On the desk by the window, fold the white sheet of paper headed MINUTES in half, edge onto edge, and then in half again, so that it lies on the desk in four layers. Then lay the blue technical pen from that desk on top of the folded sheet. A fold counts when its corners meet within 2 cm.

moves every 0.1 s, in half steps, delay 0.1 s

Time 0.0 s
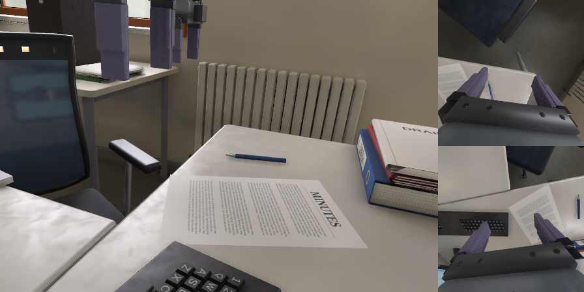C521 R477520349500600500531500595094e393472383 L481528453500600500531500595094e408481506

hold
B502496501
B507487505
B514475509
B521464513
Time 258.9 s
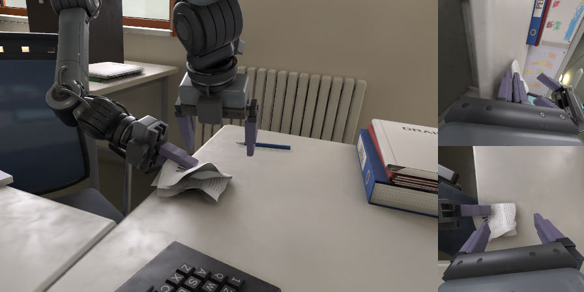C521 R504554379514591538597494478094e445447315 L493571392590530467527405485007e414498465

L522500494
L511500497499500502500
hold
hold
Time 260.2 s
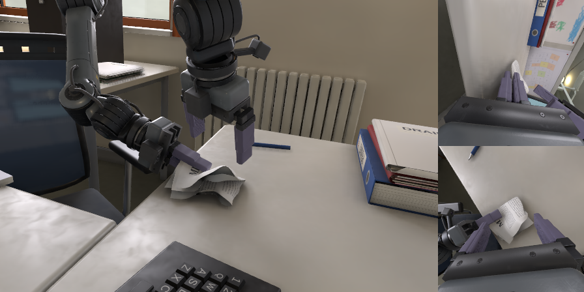C521 R503552379514592536568517429094e442451313 L499572391589532467529405486007e417498463

R499490497511598538500
R499496497510598537500
R499498497510598537500
R499498497511600535500
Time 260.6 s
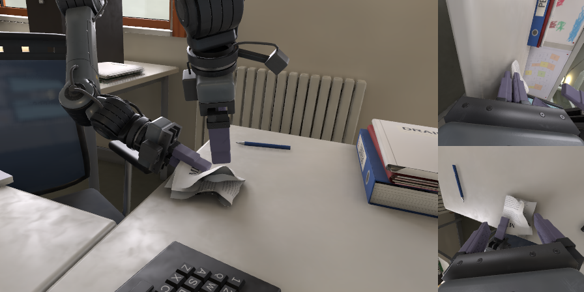C521 R503550378513593534496534406094e439457313 L499572391589532467529405486007e417498463

R499500497511600535500
R499502497511600535500
R498502499510598533500
R498506499509594530500
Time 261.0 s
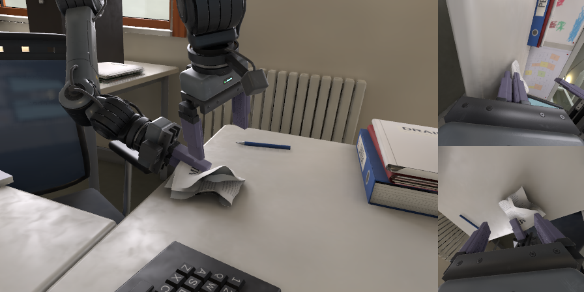C521 R503550377513594531425530441094e436463315 L499572391589532467529405486007e417498463

R499508497507588529500
R499508497507572524500
R502504501505554516500
R501504498502532508500
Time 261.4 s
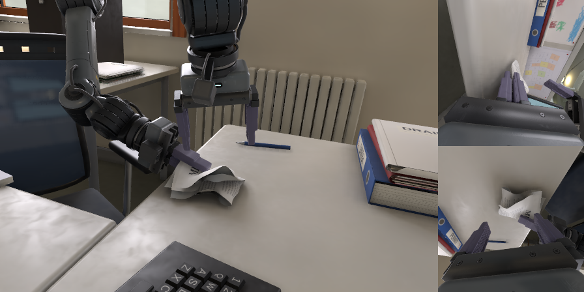C521 R503551377512595529401512501094e433468319 L499572391589532467529405486007e417498463

hold
hold
hold
R514496496500486496500
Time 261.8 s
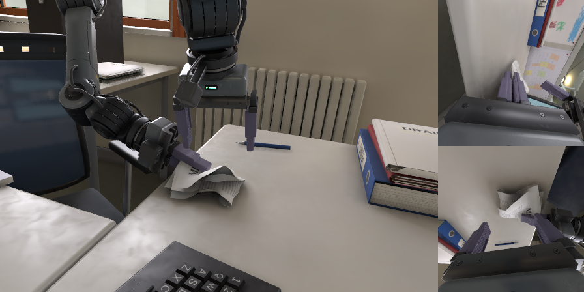C521 R503552377513595528402508516094e433469319 L499572391589532467529405486007e417498463

R527494492501470489500
R541492488503454481500
R548490487504444475500
R548492487504438472500
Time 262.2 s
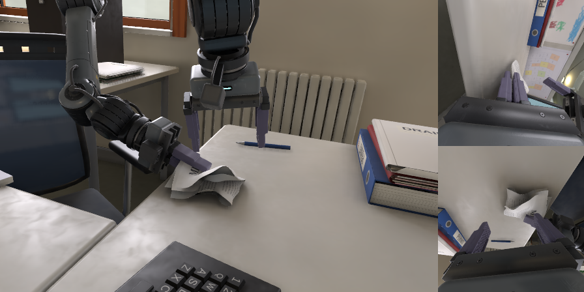C521 R508551375514594532401516495094e436466319 L499572391589532467529405486007e417498463

R547494489501436469500
R541498491500438466500
R531504494498440465500
R521518495497442467500
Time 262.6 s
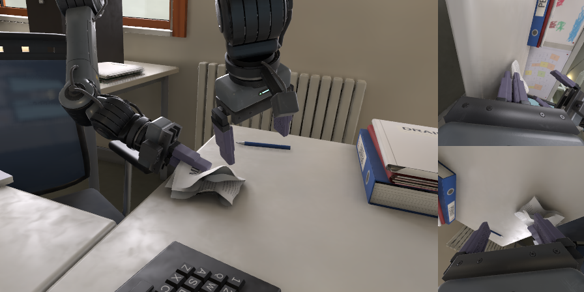C521 R518550373517589541421538452094e441460321 L499572391589532467529405486007e417498463

R516532500497446467500
R515544501495452468500
R511552501494458469500
R505546503495468475500
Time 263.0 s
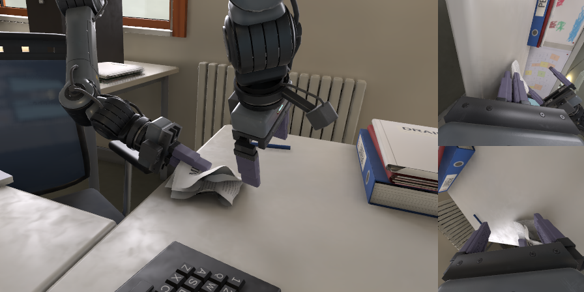C521 R522556372521586547458551425094e444460327 L499572391589532467529405486007e417498463

R504536502498478483500
R502520501498490492500
hold
R501500498500500500500
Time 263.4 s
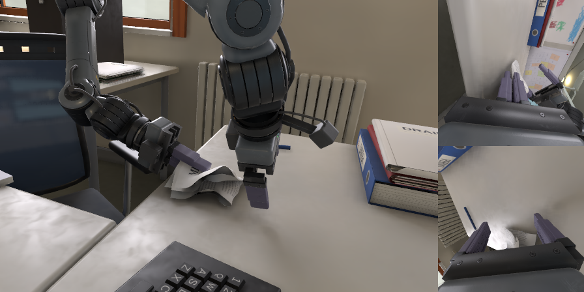C521 R523564373524584549479554418094e445462335 L499572391589532467529405486007e417498463

hold
hold
R499490502497500501487
R500478504497500501466
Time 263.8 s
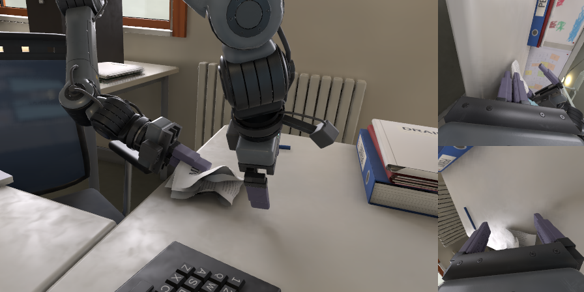C521 R523564373524584549479554418094e445462335 L499572391589532467529405486007e417498463

R501468507
R498464512497500501460
R494468515496500503460
R490476518496500503460
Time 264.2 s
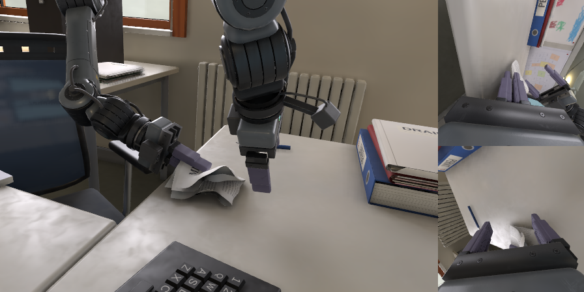C521 R523558374524585547479552417077e444460327 L499572391589532467529405486007e417498463

R485492524494500503460
R479504527494500503460
R462514536494500503473
R452520538493500505481
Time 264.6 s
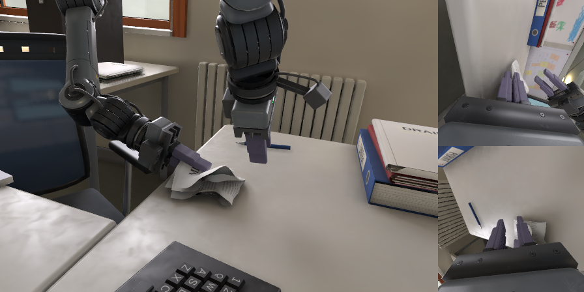C521 R520555379522587544478548415019e443459325 L499572391589532467529405486007e417498463

R456522531493500505500
R469526520494500503500
R480542507495500502500
R489556499495500502500
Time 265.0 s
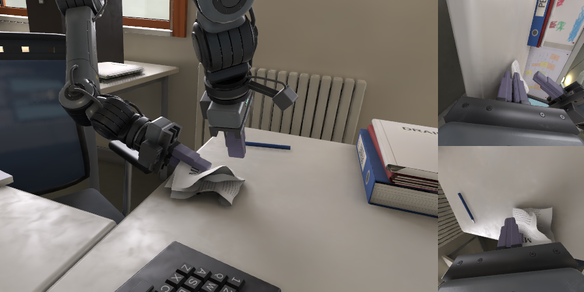C521 R511560386519590539476543413000e441463325 L499572391589532467529405486007e417498463

R493556496496500503500
R495544497
R497530494
R497522494
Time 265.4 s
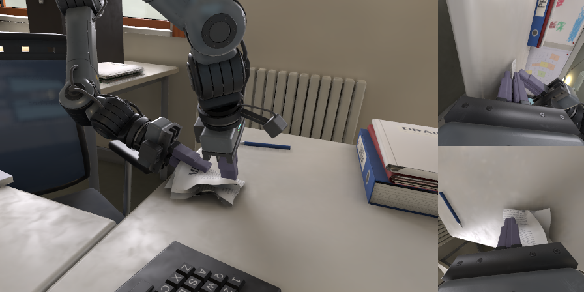C521 R509571386518591537476540412000e441466332 L499572391589532467529405486007e417498463

hold
hold
hold
hold
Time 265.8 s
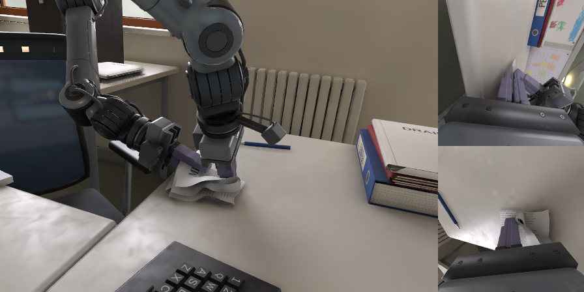C521 R509573385518591537476541412000e440467334 L499572391589532467529405485007e417498463

hold
L503484499500500500515e513500518
L506470497500500500519e516500529
L504476497e507500520
L498490499e501500507
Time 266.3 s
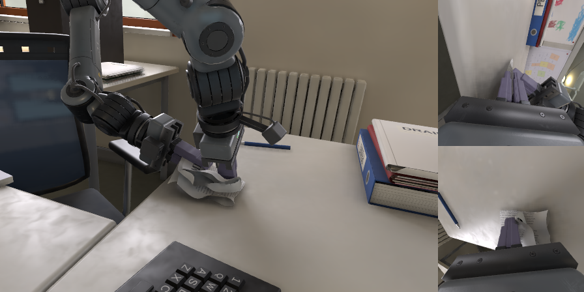C521 R509573385518591537476541412000e440467334 L500569391589533467529406485013e419498466

hold
L497500501
L486498504
L472494510
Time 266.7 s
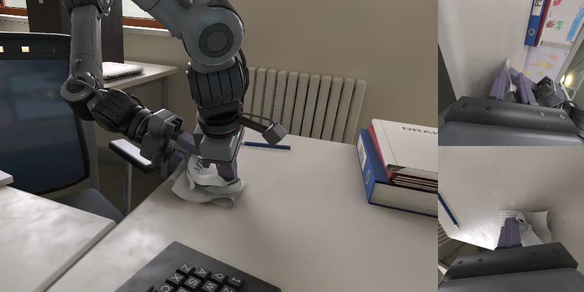C521 R509573385518591537476540412000e440467334 L500568391589532467529405485026e419498467

R496506498 L454490518
L439486524
L432484525
L436484522
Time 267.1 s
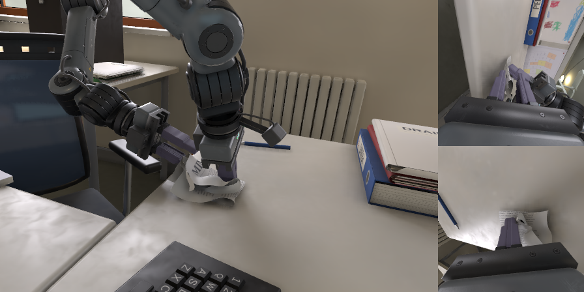C521 R509573385518591537476540412000e440467334 L490565394589532467529405485026e415499475

L449488518
L466492513
L483494507
hold
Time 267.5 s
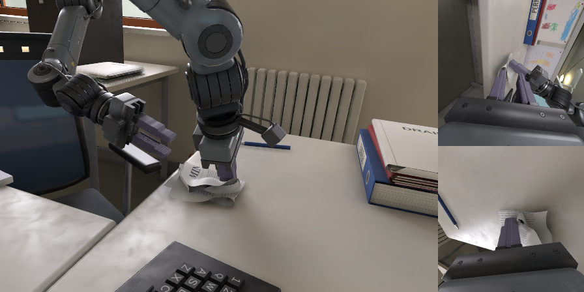C521 R509574385518591537476540412000e440467334 L479562398589532468529405485026e409499482

hold
hold
L494500494500500500511
L488498489500500500534
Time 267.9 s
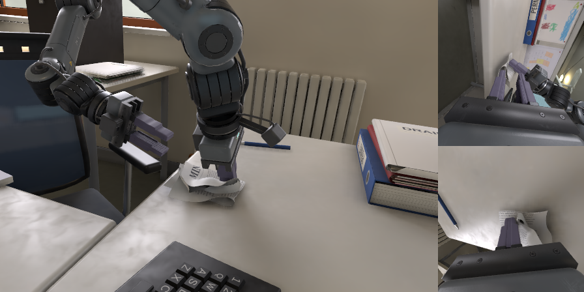C521 R509574385518591537476540412000e440467334 L479562398589532467529405485026e409499482

L481496481
L478494477499500502540
L475494475501500503538
L474494477501500503534
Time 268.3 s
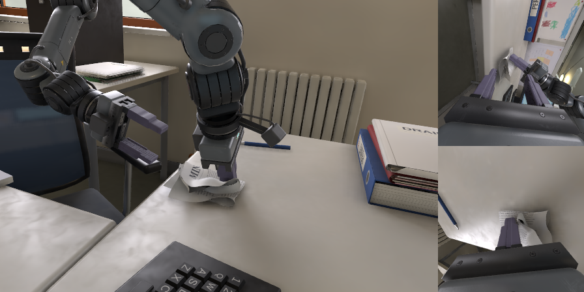C521 R509574385518591537476540412000e440467334 L475561394589533467530406486067e407499480

L478496481
L486498488
R498504499 L494498494
hold
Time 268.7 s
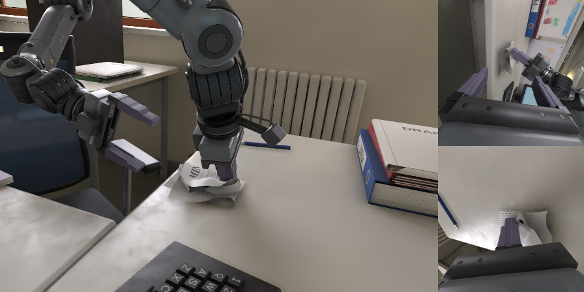C521 R509574385518591537476540412000e440467334 L471560391588534467531406485094e405500477

hold
hold
L507490504502500501479
L515480506502500501460e519496515
L524474506501500503460
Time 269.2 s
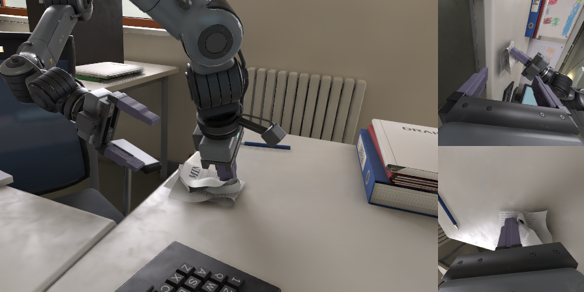C521 R509574385518591537476540412000e440467334 L471559391588534468531406485094e405500478

L530472507500498504460
L536476506501498503500
L540484506501500503460
L546498504501500503460
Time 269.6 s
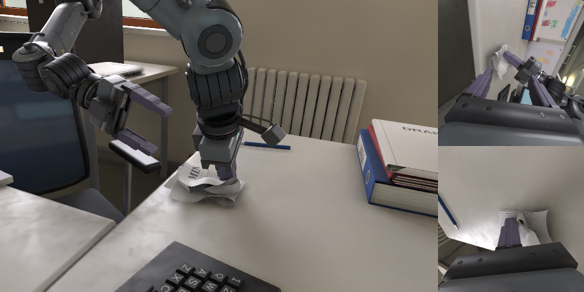C521 R509574385518591537476540412000e440467334 L478554392588536469533407484070e410499481

L550510504501500503460
L548522503501500503460
L542530502
L525534500
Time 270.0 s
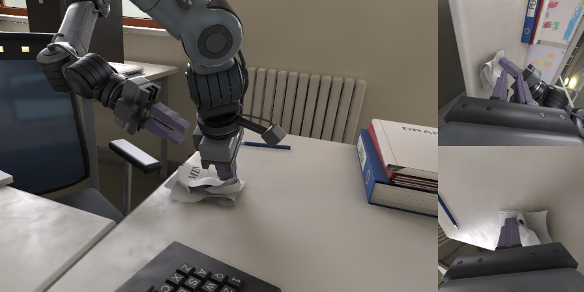C521 R509574385518591537476540412000e440467334 L488555393587538469535408484012e415498481

L510540499
L500546500
L499550502
L497544501
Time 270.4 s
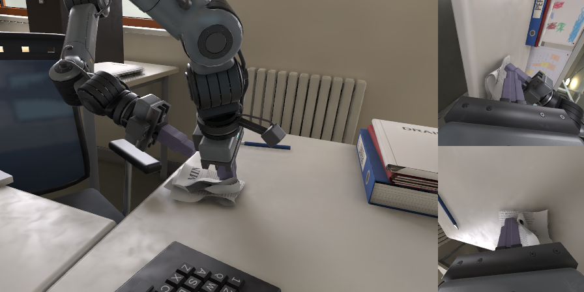C521 R509574385518591537476540412000e440467334 L492564393587538469535408484000e416498476

L496536503
L496528503
L495518502
L497508501
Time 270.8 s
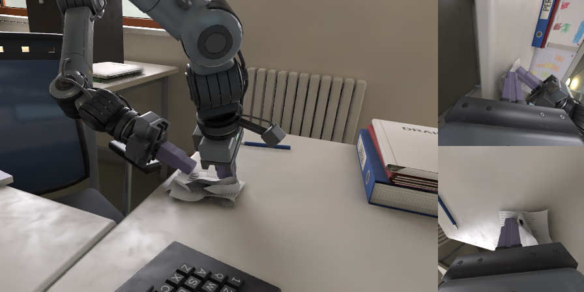C521 R509574385518591537476540412000e440467334 L491572394587538469535408484000e414499470

hold
L497504501
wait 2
R498496499501500498500 L497506501
R499488497504500497500
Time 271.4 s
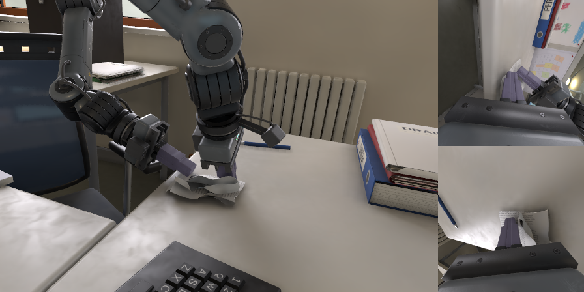C521 R509574385518591537476540412000e440467334 L491573394587538469535407484000e414499470

R500484496505498496500 L497508501
R502480492506496497500
R499482488509496496500
R501486482510494494500
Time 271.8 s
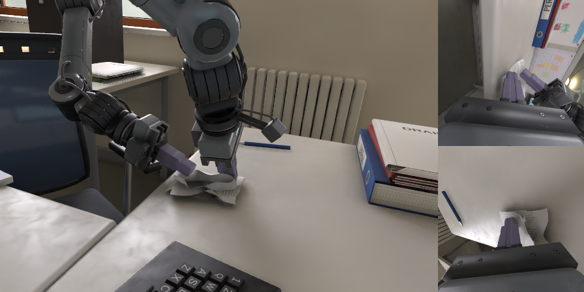C521 R509570384520589541479545413000e439467329 L491573394587537468534407485000e414499469

R497492476507494495500
R498494474507494495500
R497500471505494496500
R496506473501494498500
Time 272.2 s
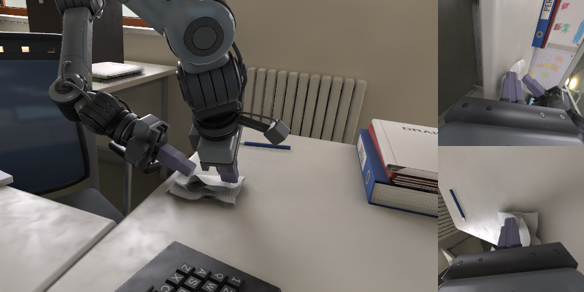C521 R509568378521586547485550415000e437466322 L491573394587537468534407485000e414499469

R497510476498494499500 L497508501
R497514480
R496518486
R498522492497500501500
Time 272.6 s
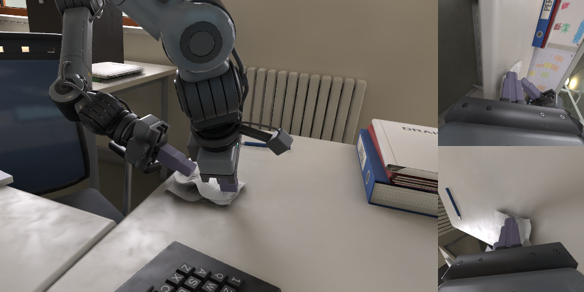C521 R509570374521586547488550414000e437466321 L492573393587537468534407485000e414499469

R498518495
R498512499497500501500
R498510499
hold
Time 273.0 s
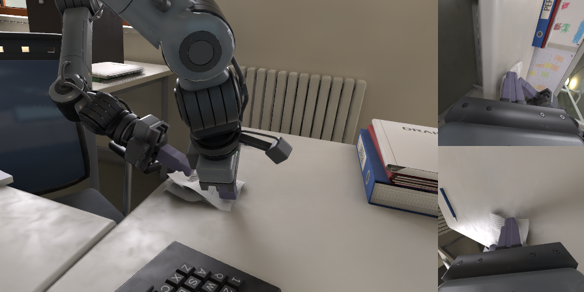C521 R509573373520586546488549414000e437467324 L492573393587537468534407485000e414498469

hold
hold
R496496498
R497488496
R497476496498498499500
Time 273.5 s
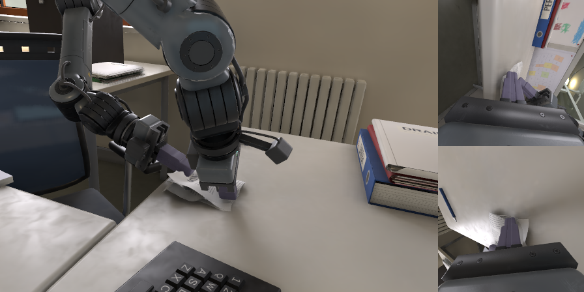C521 R508573373520587546488549414000e437467324 L492573393587537468534407485000e414499469

R497462496499494497510
R496454491497492496509
R493450492496488495533
R492448493495484493500
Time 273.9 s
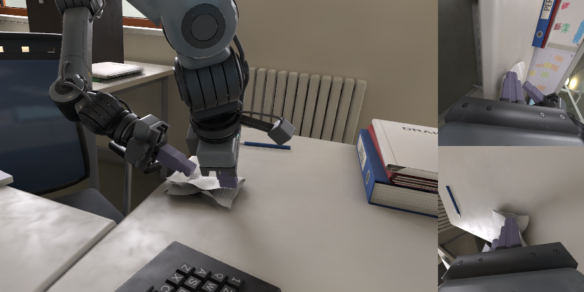C521 R508565371520587545492548412000e436464316 L492573393587537468534407485000e414499469

R489452494495484493540
R489462494494486494535
R492474498495488497500
R496488500496492498500
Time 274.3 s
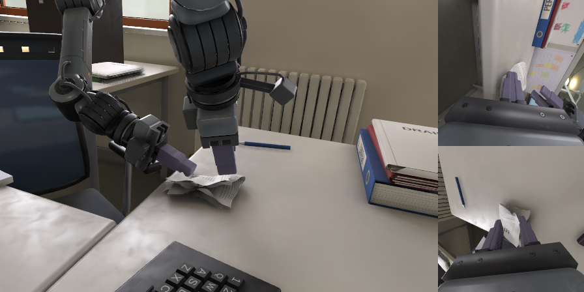C521 R506555370519588544504544410043e435458308 L492573393587537468534407485000e414499469

hold
hold
hold
R501502503503514506491
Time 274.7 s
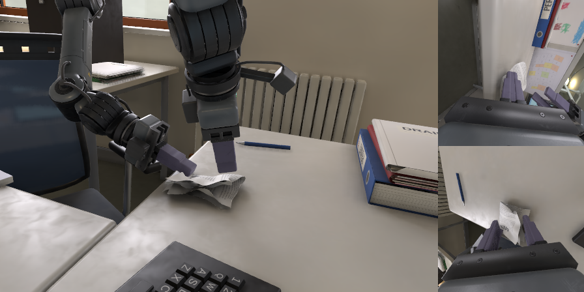C521 R506553370519588543508542410050e435457307 L492573393587537468534407485000e414499469

R502504505508530515476
R501508510508546523500
R502510513510558528462
R502510513510564533500
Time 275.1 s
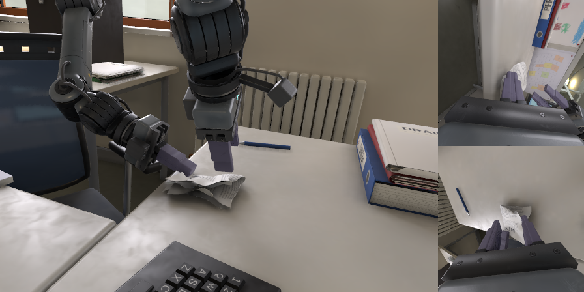C521 R506554371519589542478546414037e435459309 L492573393587537469534407485000e414499469

R503506511510566533477
R502504513510568533500
R501504512508568532495
R502504513506566531500
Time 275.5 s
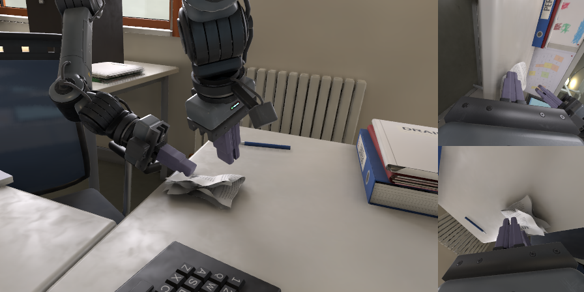C521 R507556374517590540429540442000e434464314 L492573393587537469534407485000e414499469

R503504511506566531500
R503512511503568531500
R504522509502568530500
R505532507500558525500
